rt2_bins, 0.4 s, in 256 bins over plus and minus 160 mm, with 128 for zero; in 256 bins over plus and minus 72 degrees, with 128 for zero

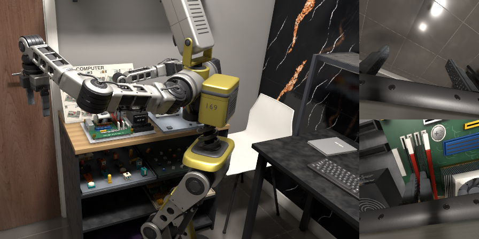R 483 -131 59, 1 -1 -100, 64 77 0, 6. L 432 444 332, 0 0 -100, -92 38 0, 110. Base. Camera -401 1227 798, 34 -84 -41, -91 -40 7

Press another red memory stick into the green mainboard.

0 128 128 121 128 128 128 255 128 128 128 128 128 128 0 128 128 128
